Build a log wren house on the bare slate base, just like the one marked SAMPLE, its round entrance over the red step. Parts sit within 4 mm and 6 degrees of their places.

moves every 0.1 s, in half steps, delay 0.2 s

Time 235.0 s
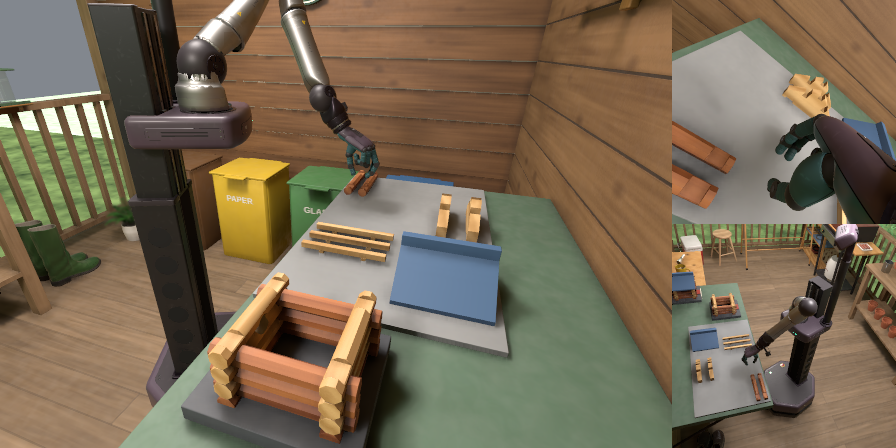C526 R524581507501600500595499468031t515524624i523570626m506569625r490540566l479539560e459457546

R534530616e475546547
R527528593
R520522568
R509514538
hold
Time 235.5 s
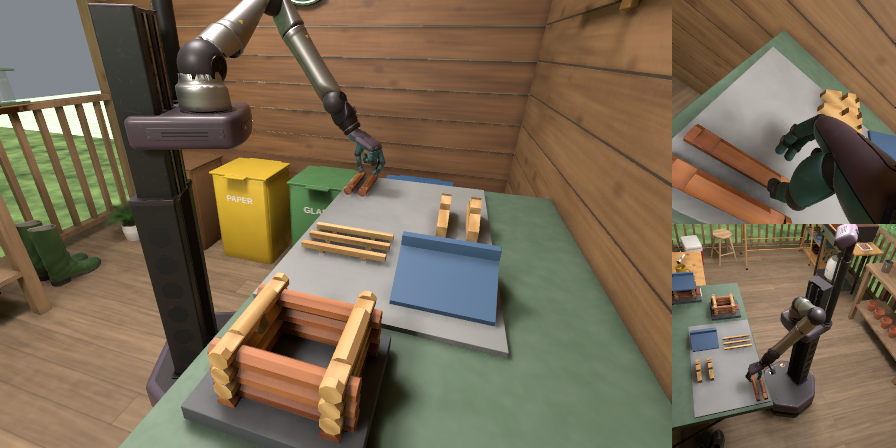C526 R532588533500600500595500468031t515524624i523570626m506569625r490540566l479539560e454466555

hold
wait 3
R498498496
R500498494
hold
hold
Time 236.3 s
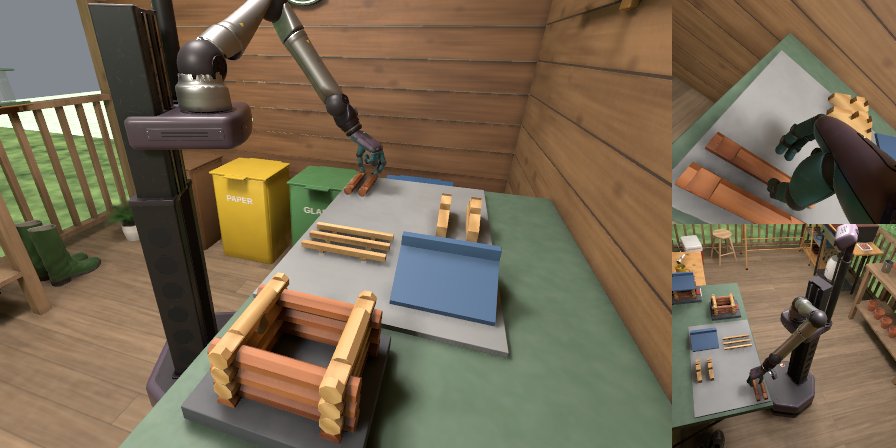C526 R533589535500600500595500468031t515524624i523570626m506569625r490540566l479539560e454467556

hold
R497510497
R497524497
R497536497
R500540497
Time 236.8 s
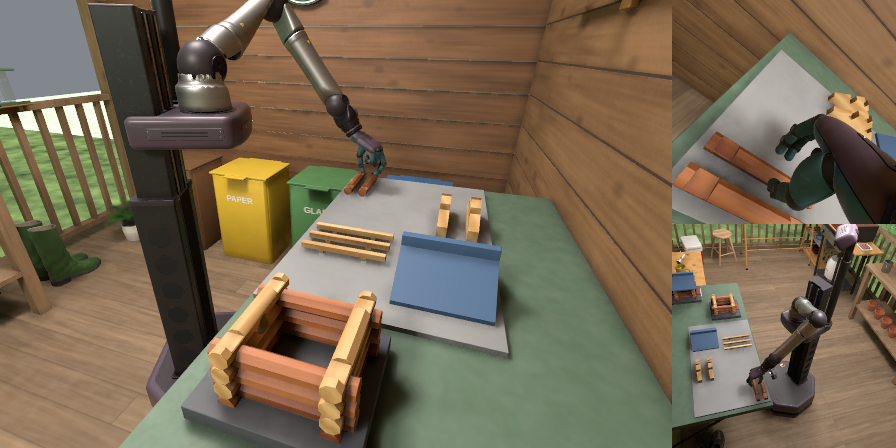C526 R533591535500600500595500468031t515524624i523570626m506569625r490540566l479539560e454469557

R498538496
R499530499
R499518499
hold
hold
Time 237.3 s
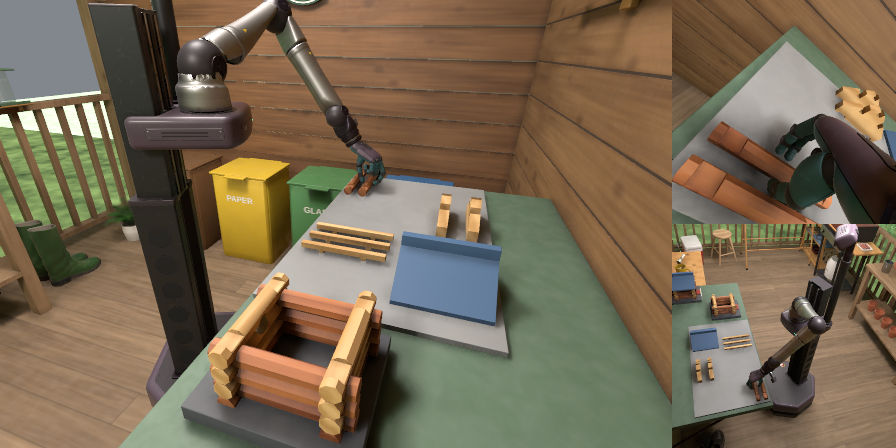C526 R533598535500600500595500468031t515524624i523570626m506569625r490540566l479539560e456476559

hold
Rt500505500i501494500m500495500
hold
Ri500494500m500495500
Rt500499500i500496500m500498500
R497498497t500508498i499495499m500497499r500500499l500500499
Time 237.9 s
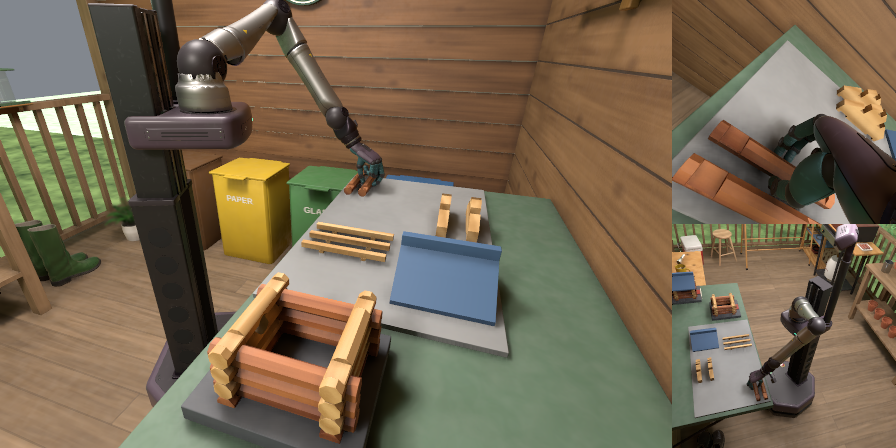C526 R533598535500600500595500468024t515527625i524565626m506566625r490540566l479539560e456476559

Rt501516495i499492497m500494497r500500497l500500497
R498496496t502523493i498490496m500491496
R499480489500502500500r500500497l501500497
R500462476500506500500i498489497r500500497l501500498
R501448445500516500500l501500498
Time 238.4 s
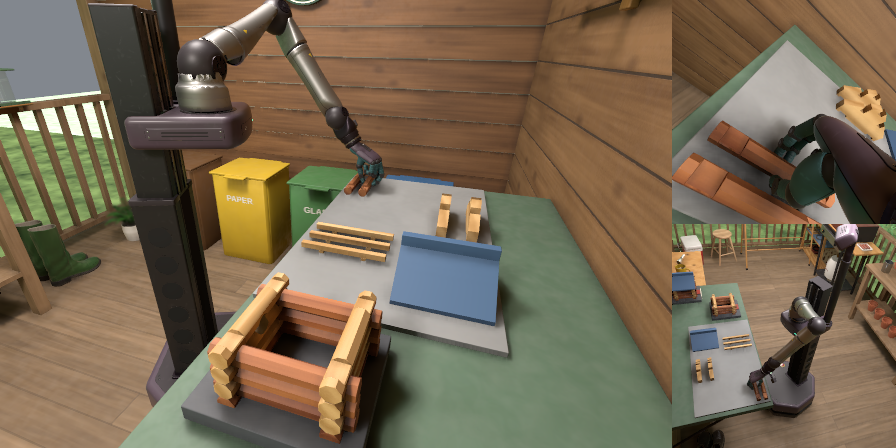C526 R533598534500600500595500468021t515528624i524564625m507564625r490540563l479540557e456475559

R502442413500526500500r500500497l500500498
R500444388500534500500
R501450378500538500500r500501497l500500498
R499458371500540500500
R499462368500540500500l500501498
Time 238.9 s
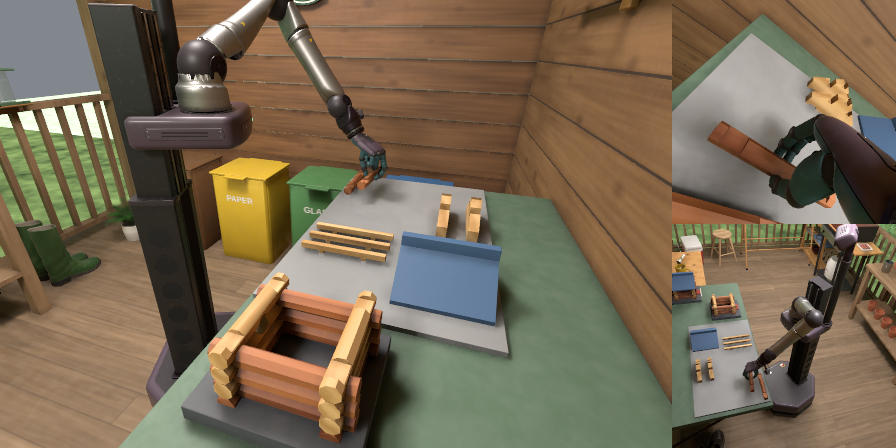C526 R533585513500600500585500447021t515528624i523564626m507564625r490541558l479540553e459465551

R493468366499540501500r499501498
R493470366500540500500
R490472366500540500500
R489474365500540500500r500502499l500501499
R488476366500538500500
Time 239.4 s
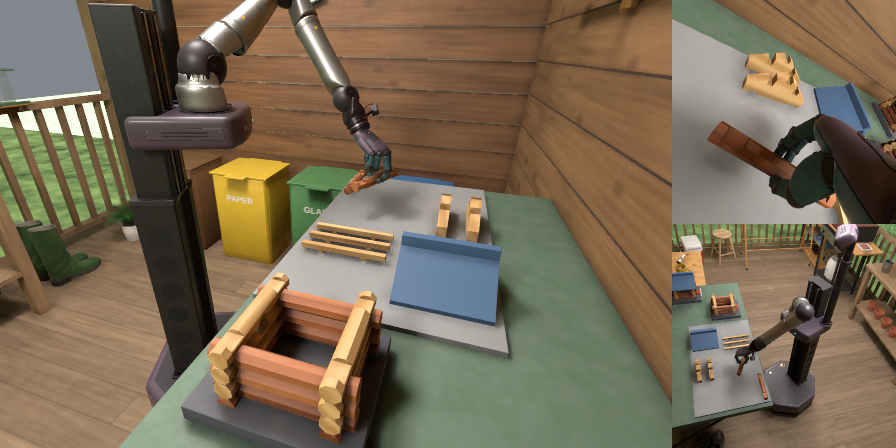C526 R532579487500600500567500426021t515528624i523564626m507564625r490542556l478541552e469459540

R486478365500538500500
R483480365500536500500
R480480365500536500500
R478480365499536499500
R475482366497534500500
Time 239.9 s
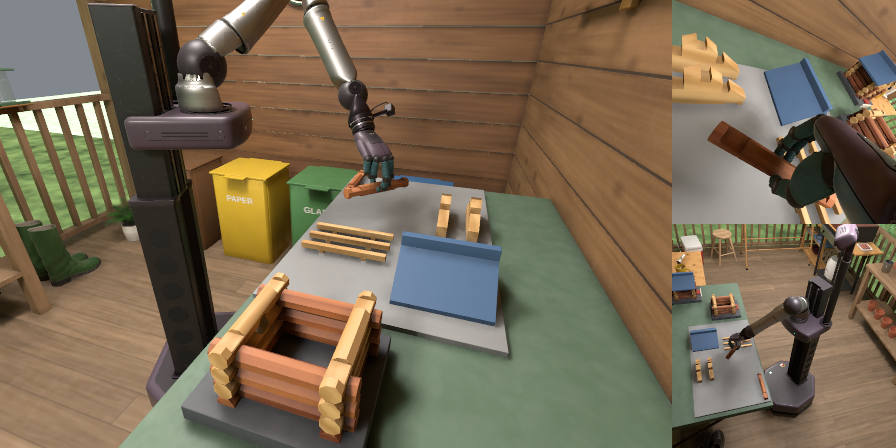C526 R529575457500600501543501410021t515528624i523564626m507564625r490543556l478542551e478456525

R472482366499532501500
R471482367500532500500
R468484367500532500500
R467484369500530500500
R464486369500528500500
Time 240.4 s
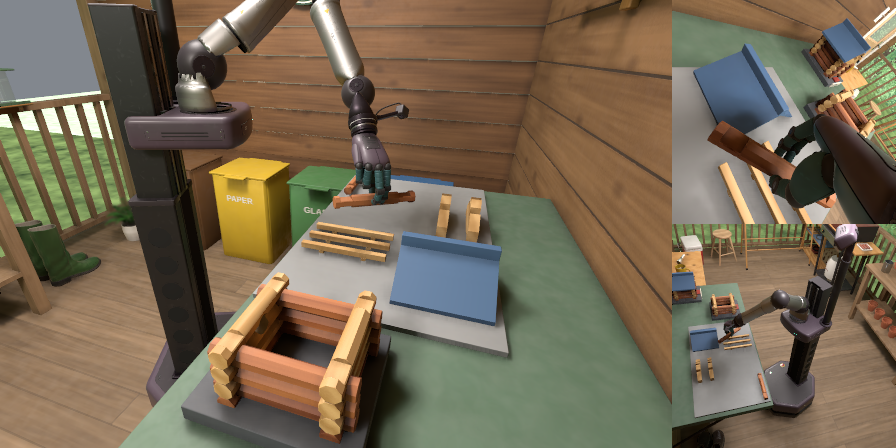C526 R523571425500600500517500401021t515528624i523564626m507564625r490543556l478542551e486455507

R464486369499526499500
R461486369499526499500
R458486372500526500500
R455486372500524500500e504508402
R455488372500522500500e500510401
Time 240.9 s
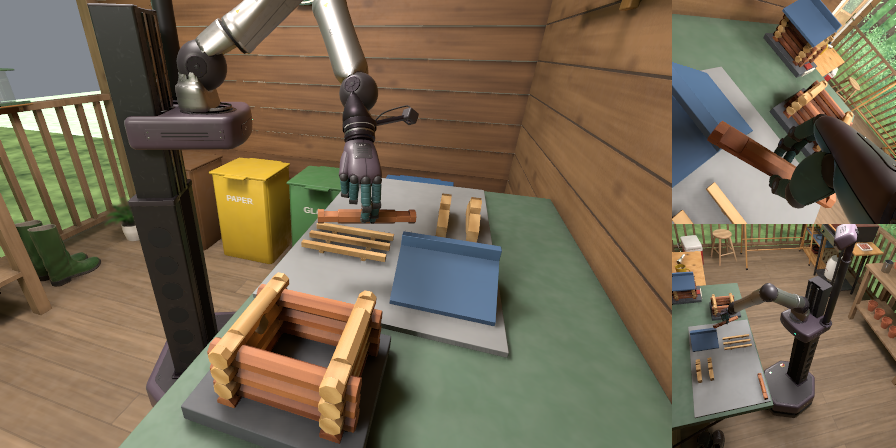C526 R516568399500600500498500400021t515528624i523564626m507564625r490543556l478542551e490456487

R453488373497520500500e495514403
R451488374499520499500e494518404
R448490374499518499500e490522406
R448490374500518500500e486524405
R448492374500516500500
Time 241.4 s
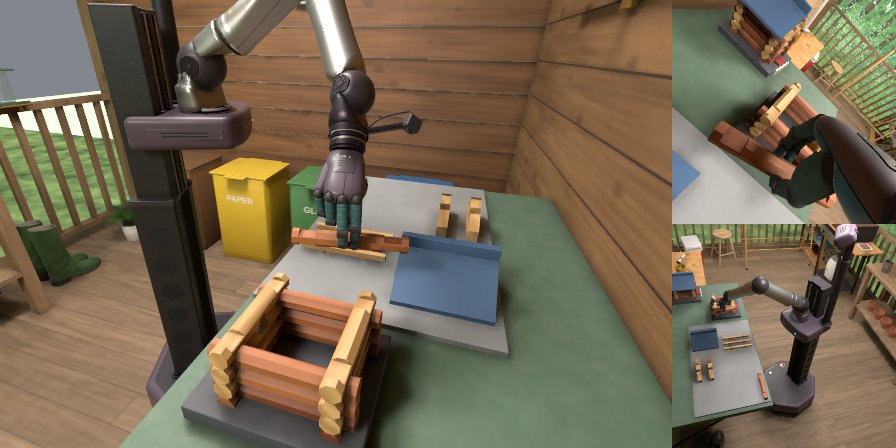C526 R506566371500600500482500402021t515528624i523564626m507564625r490543556l478542551e489459465

R447492376500514500500
R444494376499512499500
R444498379499510499500
R445502382499508499500t504521494m499491497
R447508391500508500500
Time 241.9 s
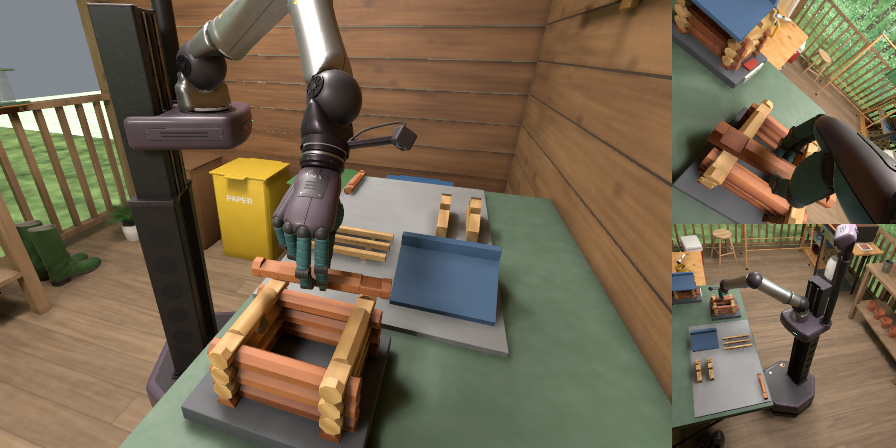C526 R493565340500600501471501404021t515528624i523564626m507564625r490543556l478542551e483466443

R456514413
R468520440
R482516468
hold
Rt501520493i499488496
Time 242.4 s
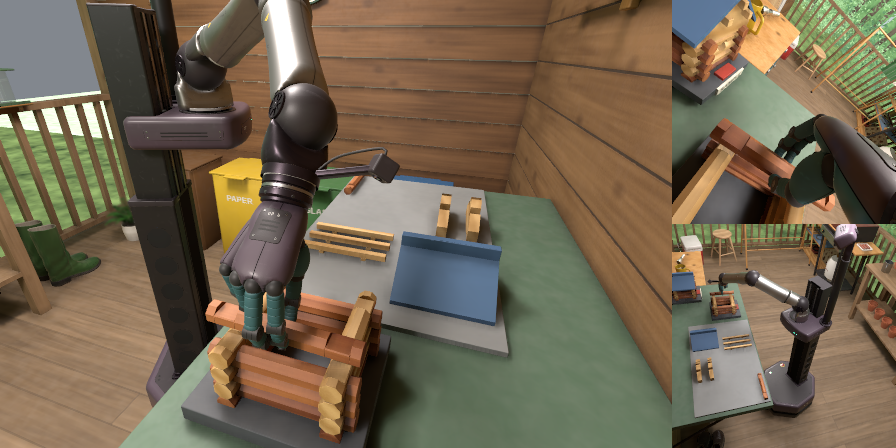C526 R486569325500600501469501405021t516529624i523564626m506564625r490543556l478542551e477475429

hold
hold
hold
hold
R497496503
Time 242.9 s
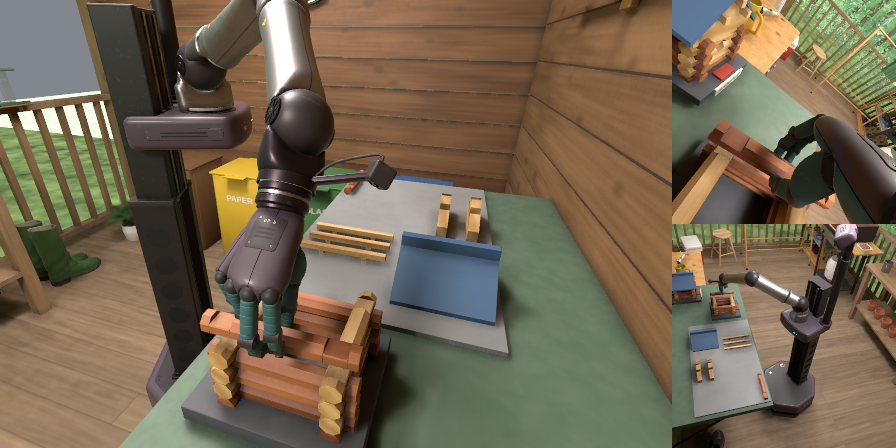C526 R486569324500600501469501405021t515528624i524564626m506564625r490543556l478542551e476476428

R498496506
hold
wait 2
R497504500499502501500
R497512500499504501500
R499520501
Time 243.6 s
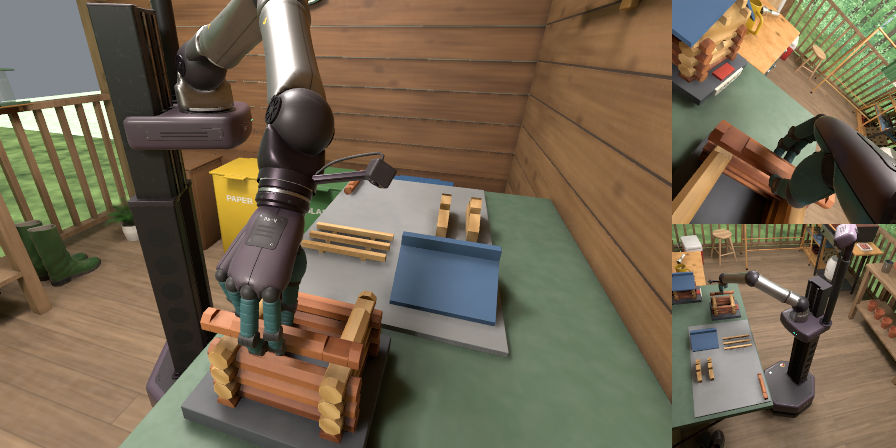C526 R486569325499600500468500405021t515528624i524564626m506564625r490543556l478542551e477476429

R499524501
R497522503
R497518503
R497512503
hold
